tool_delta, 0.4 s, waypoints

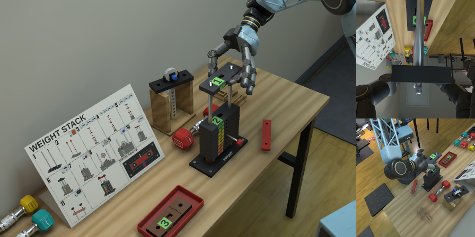R 105 838 1161, -51 56 -65, 78 -1 -62, 47, tips 0 -35 175, 30 95 176, 0 36 177, -30 94 177. Camera 1186, -3 66 75, 100 4 0

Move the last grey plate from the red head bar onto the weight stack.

R581499554500500500486t500530489i500500500m500456482r500500500
